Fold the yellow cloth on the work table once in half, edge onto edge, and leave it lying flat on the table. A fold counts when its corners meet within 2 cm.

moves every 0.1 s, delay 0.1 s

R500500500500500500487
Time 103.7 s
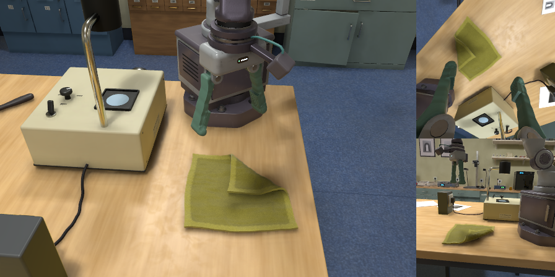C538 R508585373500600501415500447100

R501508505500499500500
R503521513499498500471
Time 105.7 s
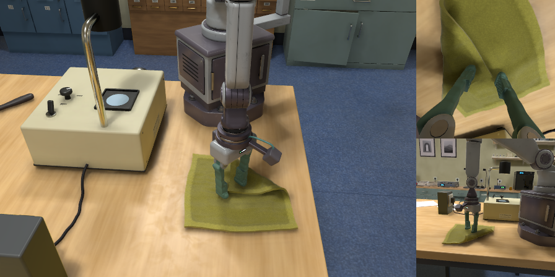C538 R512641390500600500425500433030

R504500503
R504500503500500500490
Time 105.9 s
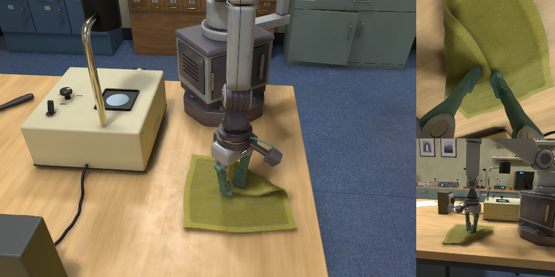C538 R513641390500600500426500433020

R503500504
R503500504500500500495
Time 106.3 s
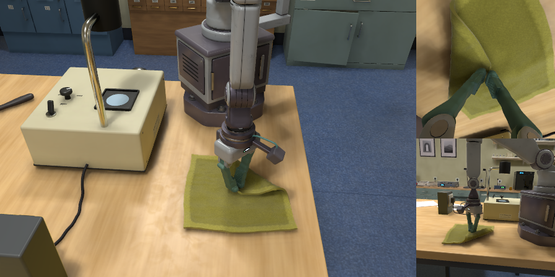C538 R514641392500600500426500433001

hold
hold
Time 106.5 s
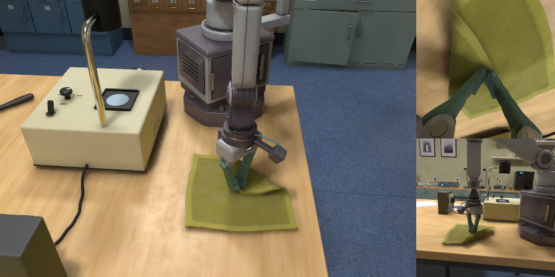C538 R515641392500600500426500433001

hold
R502493502
R506485505499500500500
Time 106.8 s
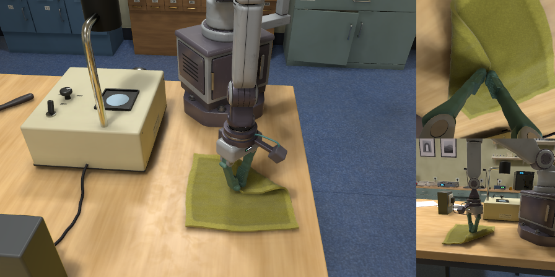C538 R515640393500600500426500433001

R511477510497500501500
R517474515496500502500
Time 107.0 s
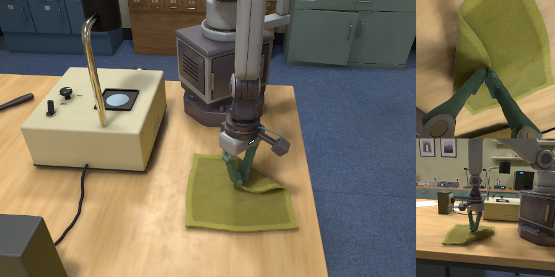C538 R517635395500600498426498433001

R523476519495500504500
R527482523494500506500
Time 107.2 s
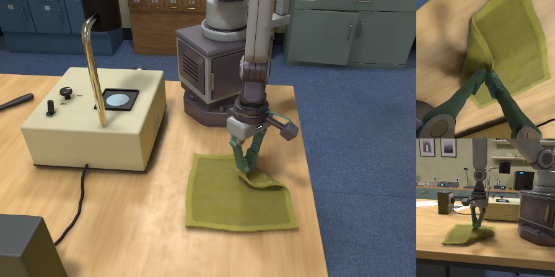C538 R521631397498600495426495433001

R529493526493500509500
R530504527492500511500
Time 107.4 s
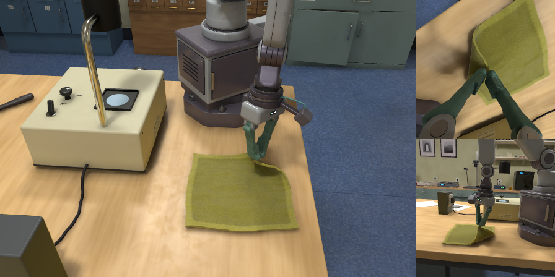C538 R527628403492599490426488434001

R529513526492501512500
R526517523492501510500
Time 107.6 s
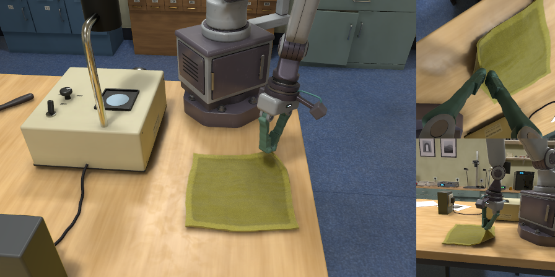C538 R534630410481597482428474435001

R520519518495500506500
R514518513498500503500
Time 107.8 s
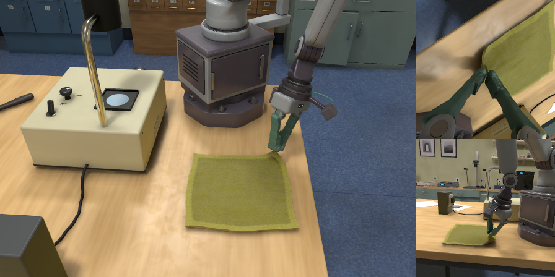C538 R538633413476595478430467437001

R507511506
hold
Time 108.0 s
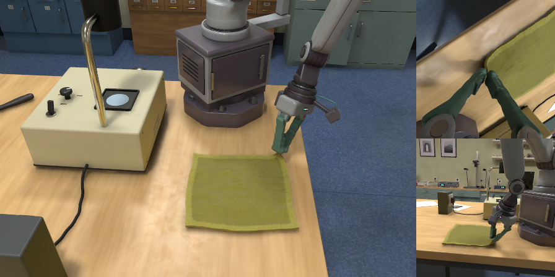C538 R540637416474594477430465437001

R501500500
hold
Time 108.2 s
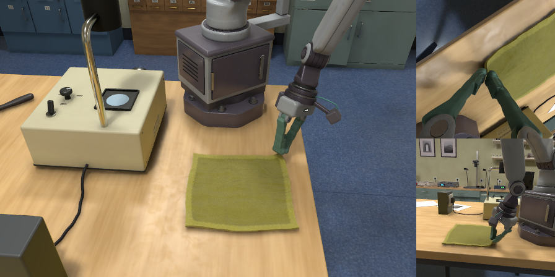C538 R541637416474594477430466437001

R500501500
R502503502
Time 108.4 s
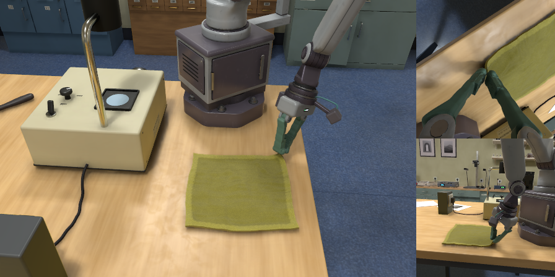C538 R541637416474594477430466437001

R504505503500500500512
R505505504
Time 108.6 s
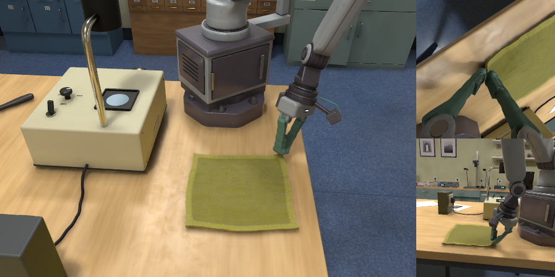C538 R541638416474594477430466437003

R504501504500500500523
R504493503500503498500
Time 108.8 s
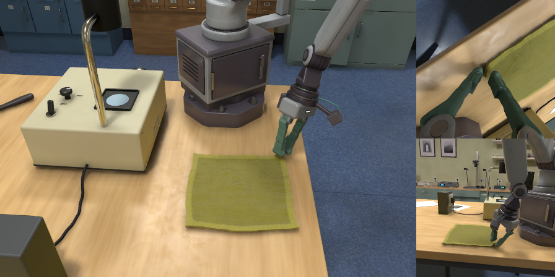C538 R542639417474594477430466437016

R502484502501506497510
R495478498503509495500
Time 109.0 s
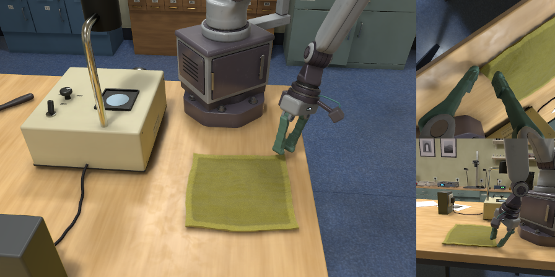C538 R543636418475595479427468440033

R487475492504511492500
R477478486504512491500
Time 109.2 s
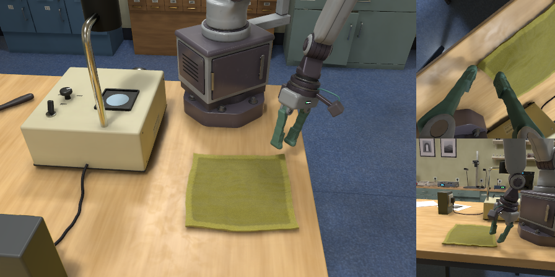C538 R540630416479596484420474446033

R468483482505513491500
R462489481504514491500
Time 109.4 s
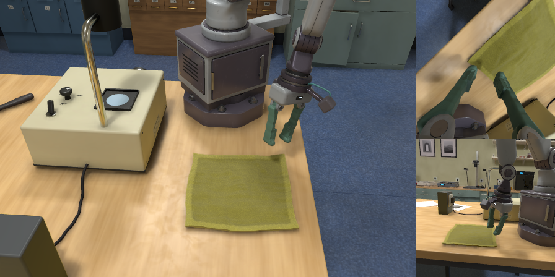C538 R534626412485598489414482453033

R458493481502514491500
R456496481501514492500
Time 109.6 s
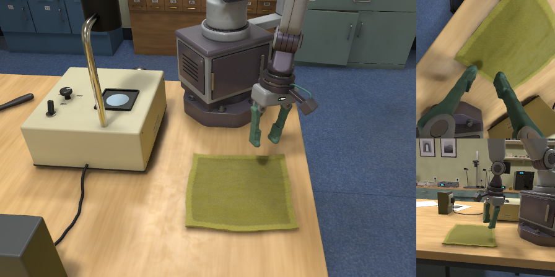C538 R525625408491599492408489462033

R456499481501515493500
R457502481501515494500
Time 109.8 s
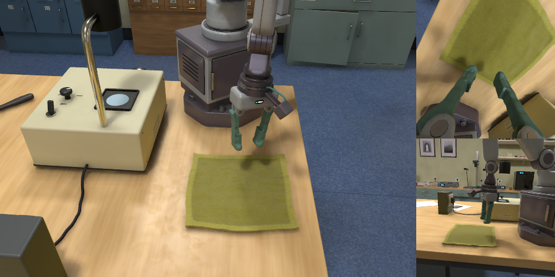C538 R516624404496600494404495472033

R458506482502515496500
R459511482503515498500
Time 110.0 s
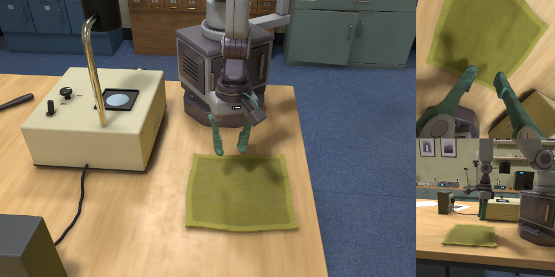C538 R507625400499600496401499483033

R461514483503514499500
R467515486502512500500
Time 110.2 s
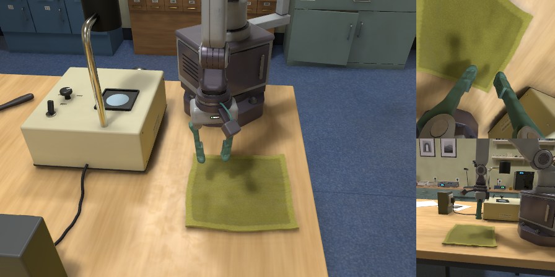C538 R500627397500600498400500492033

R475513489501510500500
R485508494501506500500
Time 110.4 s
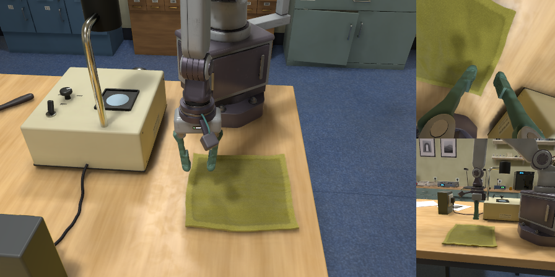C538 R492631394500600500400500502033

R495503498
hold
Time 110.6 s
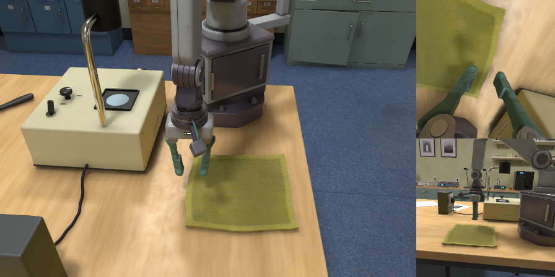C538 R491632393500600500400500504033

hold
R500507500
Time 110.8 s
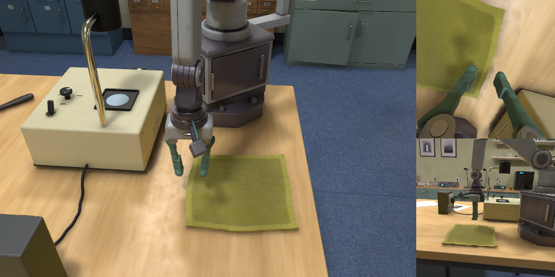C538 R491632393500600500400500504033

R500515501
R500520501
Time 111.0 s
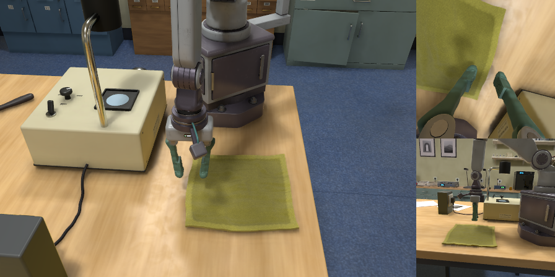C538 R491634393500600500400500504033

R500520500
R500518500
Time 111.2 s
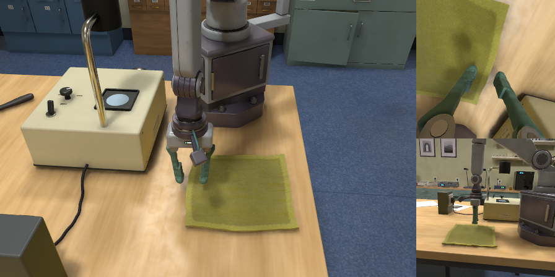C538 R491638393500600500400500504033

R500514500
R500508500
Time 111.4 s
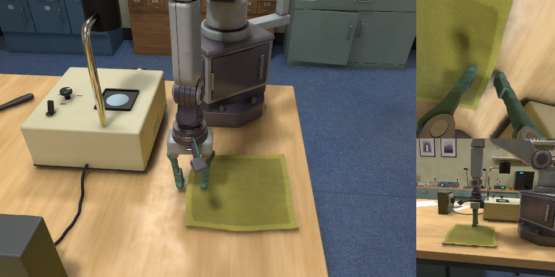C538 R491642394500600500400500504033

hold
R500501500500500500503
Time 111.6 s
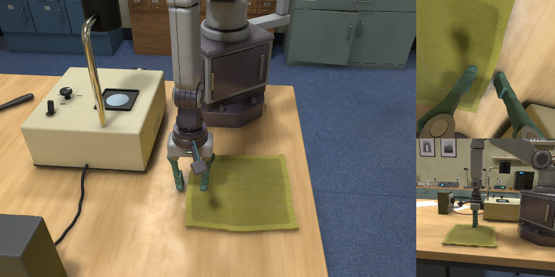C538 R491643393500600500400500504033

R500501500500500500503
hold
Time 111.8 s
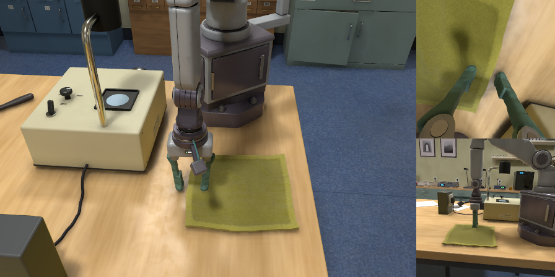C538 R491643393500600500400500504036

hold
R502502500500500500490
R504502500500500500482
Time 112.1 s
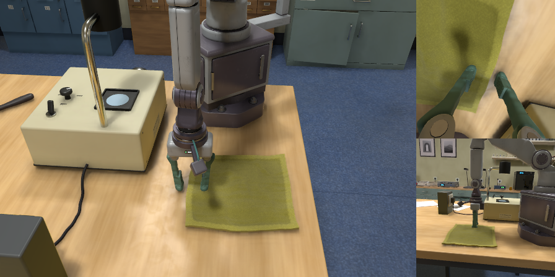C538 R491643393500600500400500504036

R505502500
R505502500500500500490
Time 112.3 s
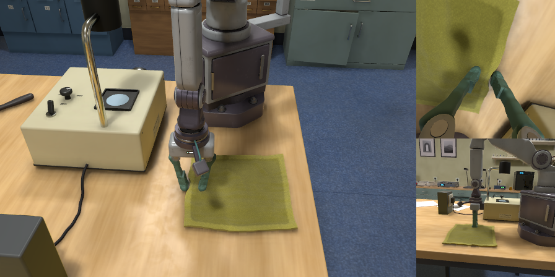C538 R492643393500600500400500504018

R505502500500500500491
R504502500500500500494
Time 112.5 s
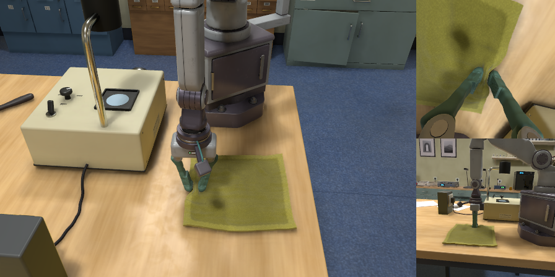C538 R493643393500600500400500503008

R504501501
R505501501
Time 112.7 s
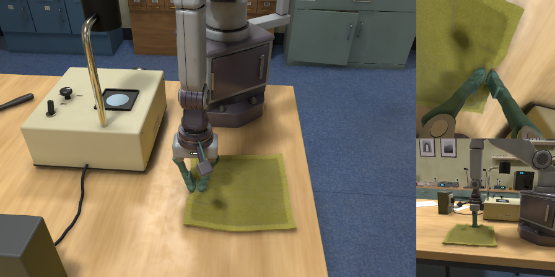C538 R494643393500600500400500503004

R506495501
R508488501
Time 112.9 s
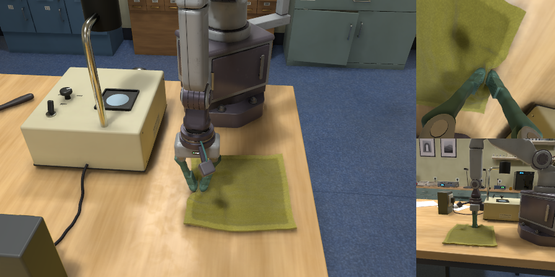C538 R495643393500600500400500503004

R512479500
R517472500499500500500
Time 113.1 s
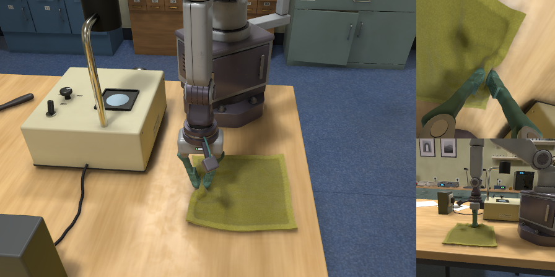C538 R497640393500600500400500504004

R520472499499500501500
R521476499
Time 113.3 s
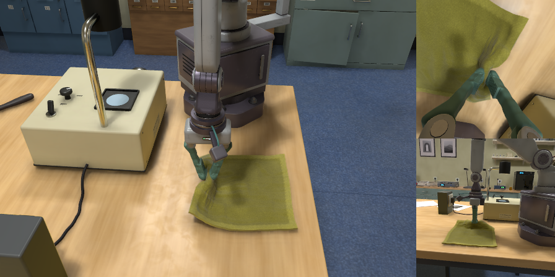C538 R501633393500600499400500503004

R522479500501500503500
R525481500502500505500
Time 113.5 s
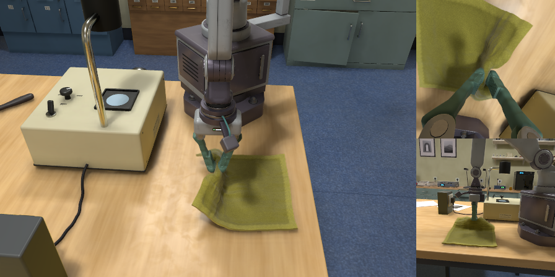C538 R506627393498600499400498503004

R527484500502501507500
R528492500503501510500
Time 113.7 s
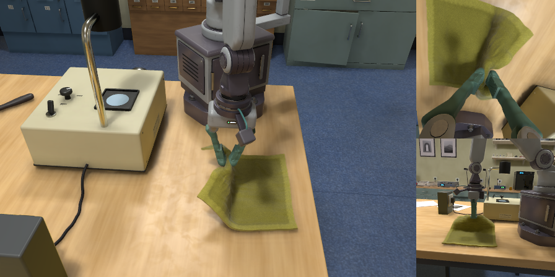C538 R511624393494600501400494503004

R527499500503501513500
R523504500502501515500
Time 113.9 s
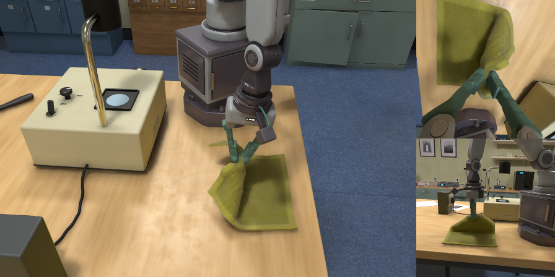C538 R517623393485599503401485503004

R519507499501500516500
R516509499500500517500
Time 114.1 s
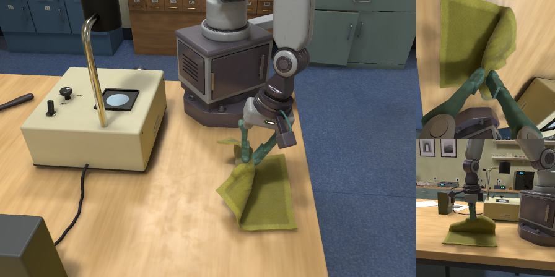C538 R522624393471595504405470503004

R514509500499500517500
R513510500498499517500
